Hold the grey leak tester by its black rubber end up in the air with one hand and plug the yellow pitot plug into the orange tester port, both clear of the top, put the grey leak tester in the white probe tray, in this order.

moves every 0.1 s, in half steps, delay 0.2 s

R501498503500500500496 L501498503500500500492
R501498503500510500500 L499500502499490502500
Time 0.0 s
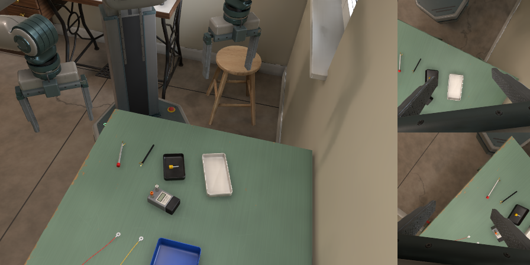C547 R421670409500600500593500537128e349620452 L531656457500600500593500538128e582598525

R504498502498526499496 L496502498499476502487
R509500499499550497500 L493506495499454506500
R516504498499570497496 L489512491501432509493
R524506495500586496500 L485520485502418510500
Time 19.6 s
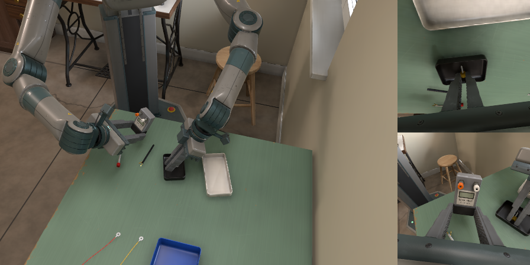C547 R463704438544559567570524433048e378667458 L489725418451587493515500401011e546643502

L501496503
L501494503497502501500
L501490503489512500500
L501484503479526498500
L504480502467546495500
L504474502457560495500
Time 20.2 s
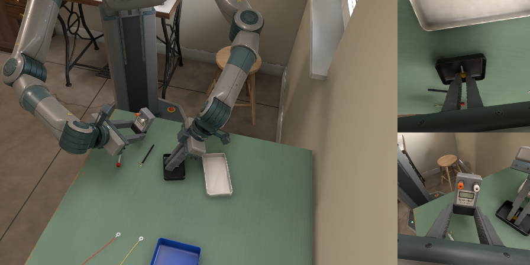C547 R463704438544559567570524433048e378667458 L489724418451587492511497401011e547643502

L502470501449570492500
L501466503447572491500
L499462502446572488500
L498458504448570489500
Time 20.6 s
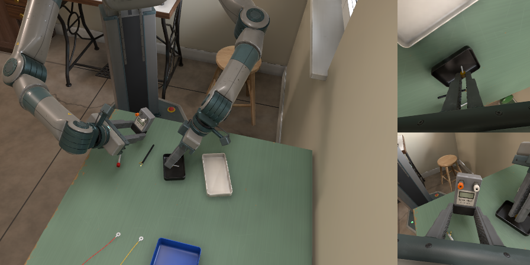C547 R463704438544559567570524433048e378667458 L490720417451586487473470408011e552642504

L497456503447570486500
L494456504447570486500
L491456505448572484500
L491458505449572483500
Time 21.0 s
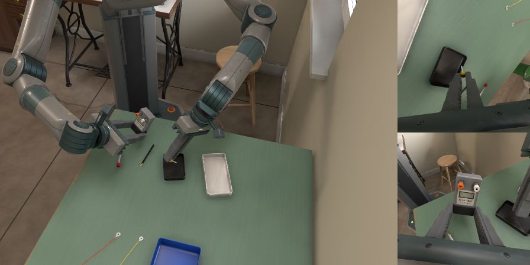C547 R463704438544559567570524433048e378667458 L489713417451585480435449444011e557640507

L489458506447570482500
L487458505448568480500
L484458506446568479500
L482458506447570477500
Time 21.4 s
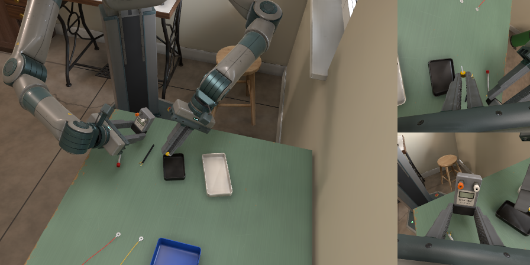C547 R463704438544559567570524433048e378667458 L488706418450583475415448496011e561638509

L482460507447570476500
L480460507447568476500e506484501
L477462508448566474500
L477464508448566474500
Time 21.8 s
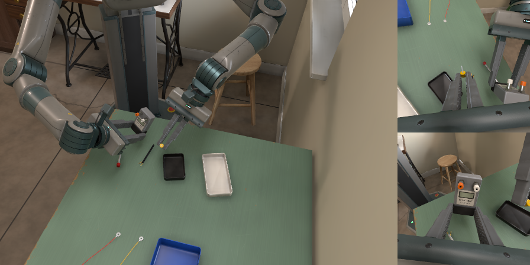C547 R464704438544559567570524433048e378667458 L484698418450581469418469549011e564636510

L475464509447566471500
L475466509447566471500
L474466511448566469500
L472468510449566467500
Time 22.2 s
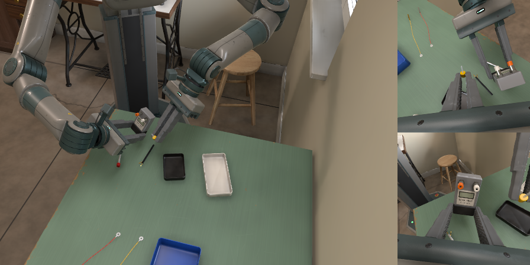C547 R463704438544559567570524433048e378667458 L480692419451579463444504583011e566633511

L472468510447564467500
L469470511448564465500
L469472513448562465500
L467472512448562463500
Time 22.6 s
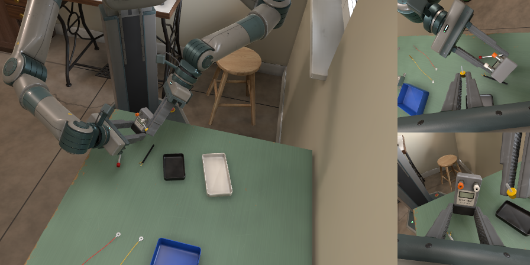C547 R463704438544559567570524433048e378667458 L474686420451576457492545589011e567629511

L467474512448562463500e493470491
L466474514447562460500
L466478514447560460500
L465480516448560458500
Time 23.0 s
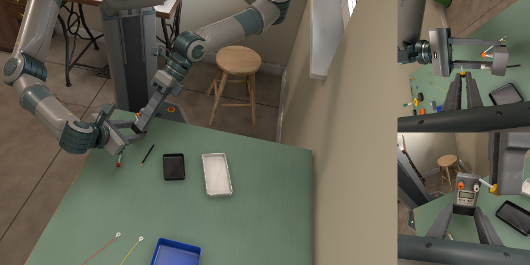C547 R463704438544559567570524433048e378667458 L469682422451573453532566568011e566625510

L465482516449558457500
L464486517449558457500
L464490517447558456500
L471496518448556454500e485470489
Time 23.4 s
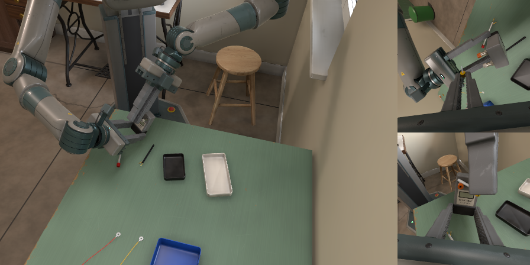C547 R463704438544559567570524433048e378667458 L461678424451569447572566520011e564618508

L480502517449556452500e485470489
Re507498499 L487506516449554452500e488472493
L492510514449554452500e488474493
L497508512450552453500
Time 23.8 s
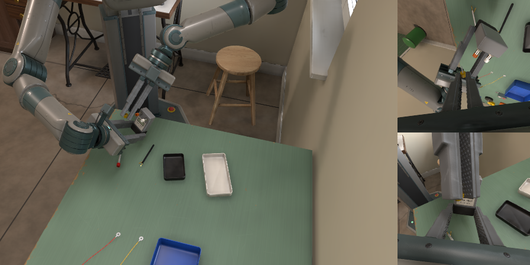C547 R463704438544559567570524433048e378667458 L457678427452566443587544478011e562615506

L501506507459544459500
L504504506468532467500
L505504509480518481500
L508504512
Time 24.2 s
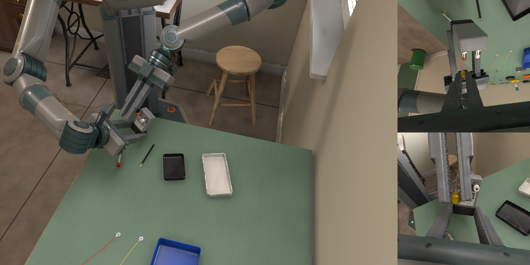C547 R463704438544559567570524433048e378667458 L457680428451563439582508443011e561610505

hold
hold
L502498505
hold
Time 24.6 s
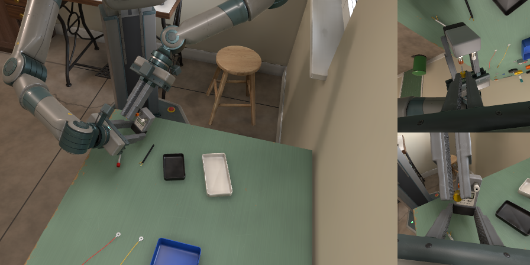C547 R463704438544559567570524433048e378667458 L458681429452562438579499438011e562610506

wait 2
L503500503499500502500
L505502504
L506504507497500501500
L507502509
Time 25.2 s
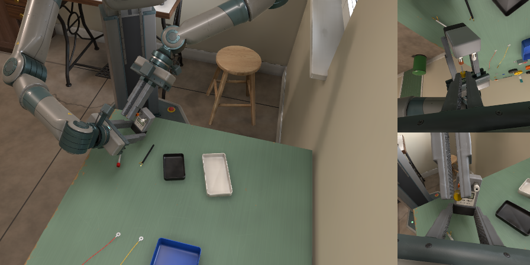C547 R463704438544559567570524433048e378667458 L458681429452561438579500439011e562610506

L508502512
L508502512
hold
hold
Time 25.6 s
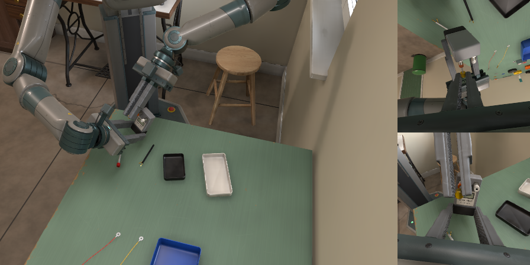C547 R463704438544559567570524433048e378667458 L459682431452561437579499439011e564612507

hold
L504500506
L506502511
L511504515
L513506516
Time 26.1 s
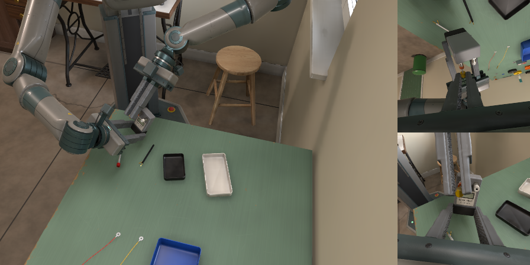C547 R463704438544559567570524433048e378667458 L460683431452561437579499439011e565613508

L511506515
R499496502501500498500 L511504515
L509504515
L508504512
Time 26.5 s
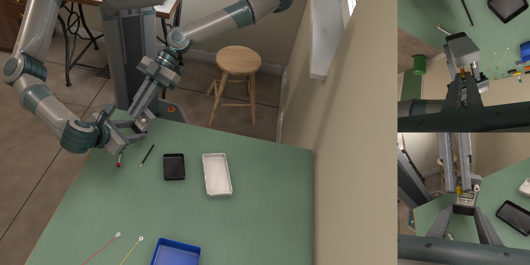C547 R464705438544560567570524433048e378667458 L461684433451560437579499439011e567614509

hold
hold
L501498503
L498496499
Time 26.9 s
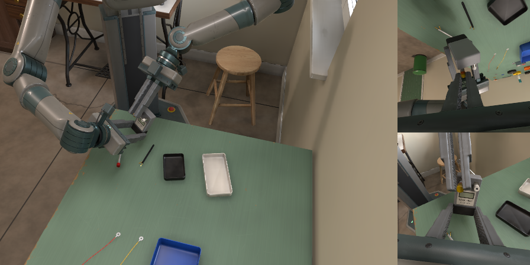C547 R464705439544560567570524433048e378667458 L462684435451560437579499438011e568616510

L497496497
L496496498
L498496499
hold
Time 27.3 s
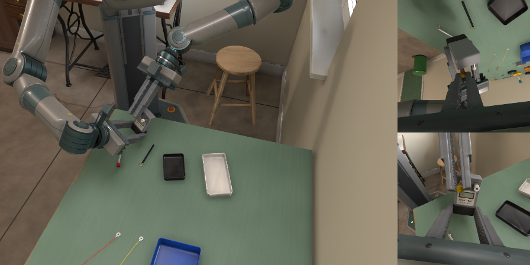C547 R463704438544559567570524433048e378667458 L462684434451561437579499439011e567614510

hold
L499498502499498502519
hold
hold
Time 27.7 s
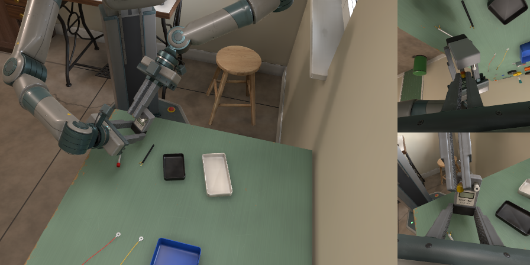C547 R463704438544559567570524433048e378667458 L462684434452561437579499439012e567614510

hold
L503496503
L509490510
R501498503498500499500 L517480520
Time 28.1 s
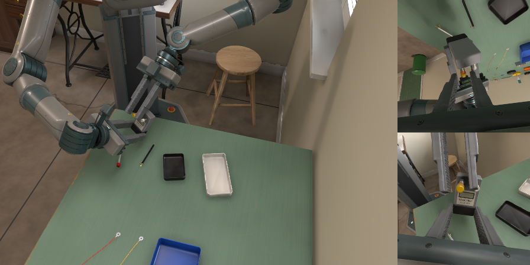C547 R463704438544559567570524433048e378667458 L461684434452561437579500439030e567615510

R509498499489496500500 L531464539
R519500495481492498500 L546450556
R539500486467488497500 L559442566e557440555
R560502477458484497500 L567440572e561436565
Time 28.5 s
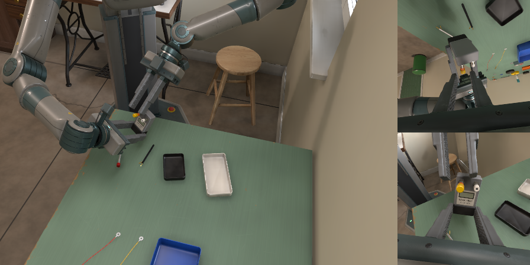C547 R465705437543563565572520433048e379666457 L466679439452560436580500439030e573611514

R578500470451480499500 L571440574e564438575
R588502466448478500500 L573442574e564442584
R594502464450476500500 L574442572e561442591
R593502461449474502500 L576444571
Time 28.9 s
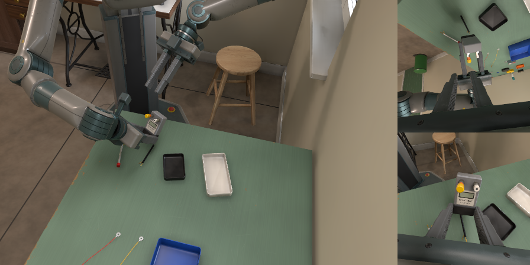C547 R477706432537578550580501440048e388661454 L479668452452560436580500440030e585600528

R593500461451474503500 L576444571
R593500461450472505500 L576446571
R593502461451472508500 L573448568
R593504461453472508500 L569454564
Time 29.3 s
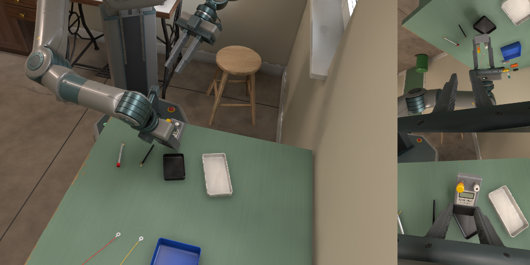C547 R493706426530590532588487454048e400657452 L491659463452560436580500440030e593593542

R591506460454470511500 L553464549e519448588
R591506458453470513500 L536476533e507460560
R590510458454470515500 L515486517e501474529
R587514459456470516500 L504494506e499488508
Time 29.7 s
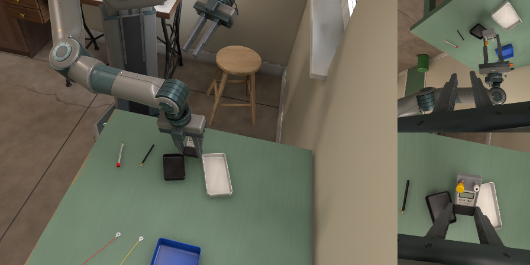C547 R510708419520598510595483476048e419649453 L503651474451560436580500439030e600584563

R578520464457470519500 Le497496497
R565522469459470520500
R542522479464474517500
R519518486472480514500
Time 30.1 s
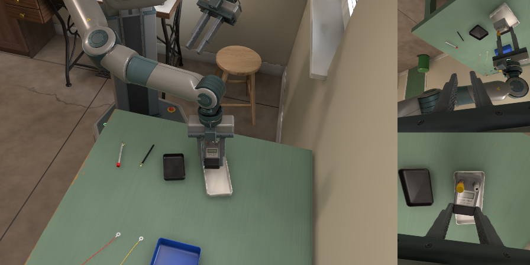C547 R527712411508598483600492501048e446640462 L505651475452560437579500439030e600581567

hold
R496504498
hold
R497498503500500500500
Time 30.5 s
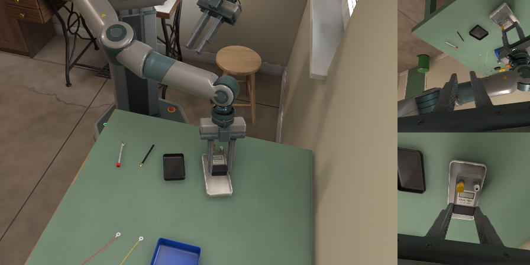C547 R530714409504596472599499511048e451641465 L505650475452560437579500439030e600581567

hold
hold
hold
R495498502 L495498502
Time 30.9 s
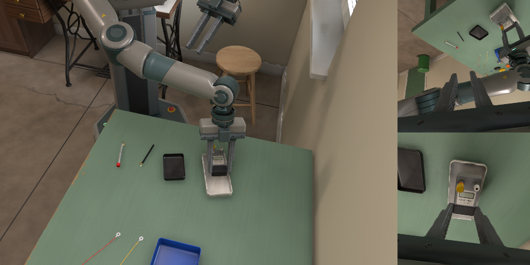C547 R530715409504596472599499511048e451641465 L505651475452560437579500439030e600581567

R491498501 L493500501
L493500501
hold
L496498500
hold
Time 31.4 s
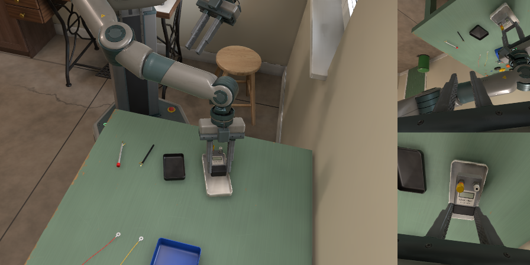C547 R530715409504596472599499511048e450641465 L504651475452560437579500439030e600581566

hold
R496508505
R495518507502500501500
R496526509504500500500
R497526507
R497522507
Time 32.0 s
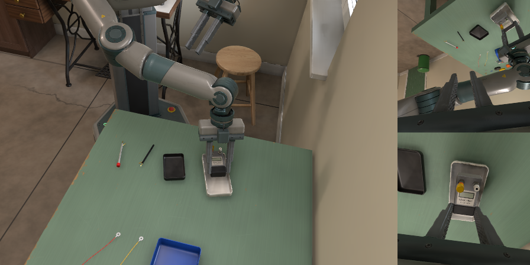C547 R530716409504596472599499511048e450642465 L504651475452560437579500439030e600581566

R497514507502500501500
R496506505
R497500503
hold
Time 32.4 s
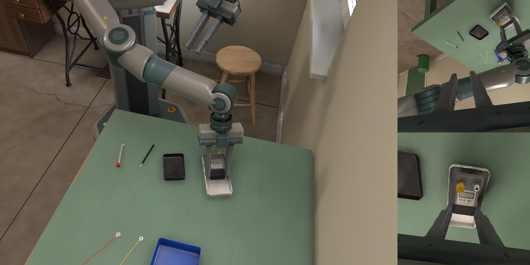C547 R530721410504596474599499511048e452644467 L504651475452560437579500439030e600581566

hold
hold
R497496503500500500512
hold
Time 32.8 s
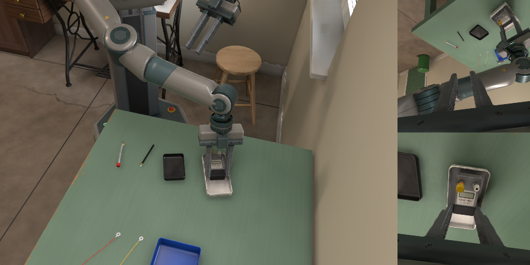C547 R530722410503597474599499511048e453643467 L504651475452560437579500439030e600581566

hold
hold
R494490504
R494476508
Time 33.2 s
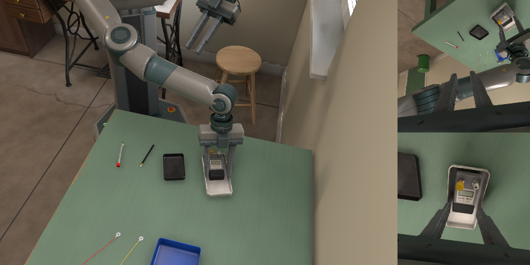C547 R530722410503597474599500511060e453643468 L504651475452560437579500439030e600581566

R491450516
R487422525
R480400531501500498512
R474392535e455468463
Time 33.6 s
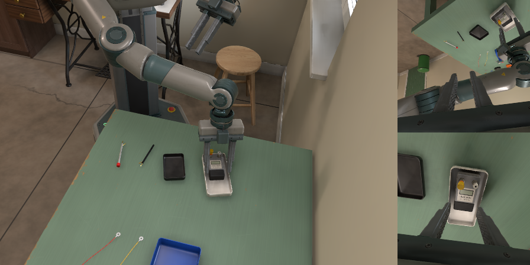C547 R529714412503596474599499511060e448641463 L504651475452560437579500439030e600581566

R473404532500500500523e466472473
R480428526
R487456516
R492478508
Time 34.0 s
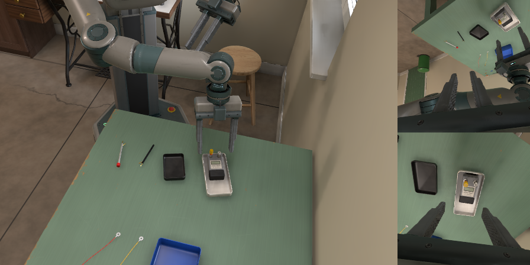C547 R525698417504596473599499511085e441637458 L504651475452560437579500439030e600581566

R494492504
hold
hold
hold
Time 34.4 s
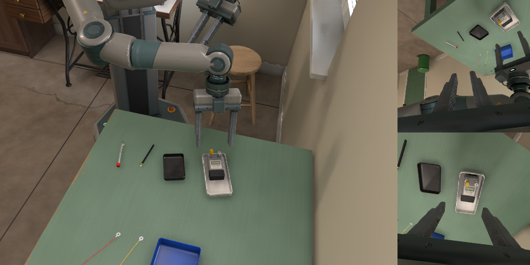C547 R524695418504596474599499511085e439635457 L504651475452560437579500439030e600581566

hold
hold
hold
hold
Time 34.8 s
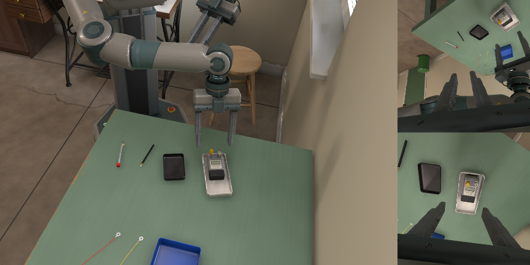C547 R524695418504596474599499511085e439635457 L504651475452560437579500439030e600581566

hold
hold
hold
hold
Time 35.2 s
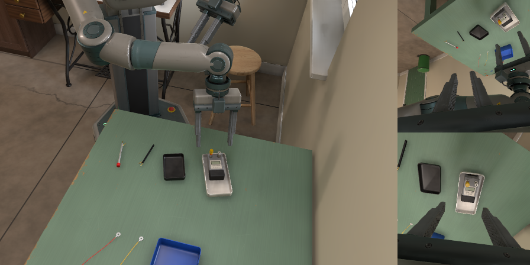C547 R524695418504596474599499511085e439635457 L504651475452560437579500439030e600581566

done
